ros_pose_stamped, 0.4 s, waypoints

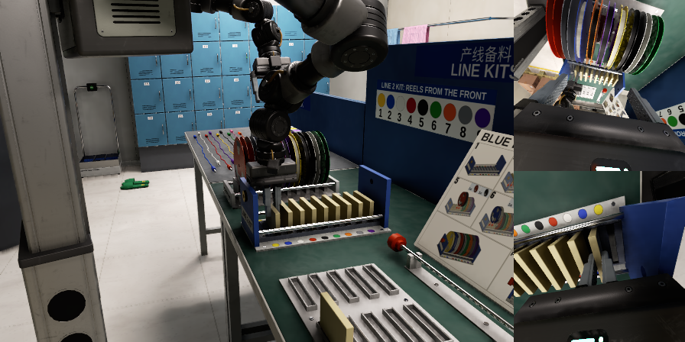R 346 -46 55, 1 0 -100, -97 24 -1, 10. L 523 216 293, -12 -48 -87, 97 -24 0, 110. Base. Camera -99 -819 413, 45 85 -28, 88 -47 -3
right_pose: {position: {x: 0.3465, y: -0.0464, z: 0.0547}, orientation: {x: -0.617, y: 0.787, z: -0.003, w: 0.002}}
right_gripper: {position: 0.0101}
left_pose: {position: {x: 0.5233, y: 0.2158, z: 0.2925}, orientation: {x: 0.761, y: 0.596, z: -0.203, w: 0.159}}
left_gripper: {position: 0.1100}
base: {forward: 0.0000, left: 0.0000, turn_left: 0.000}

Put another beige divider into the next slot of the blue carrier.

right_pose: {position: {x: 0.3463, y: -0.0469, z: 0.0543}, orientation: {x: -0.617, y: 0.787, z: 0.001, w: 0.002}}
right_gripper: {position: 0.0221}
left_pose: {position: {x: 0.5234, y: 0.2154, z: 0.2925}, orientation: {x: 0.760, y: 0.596, z: -0.205, w: 0.160}}
base: {forward: 0.0000, left: 0.0000, turn_left: -0.001}
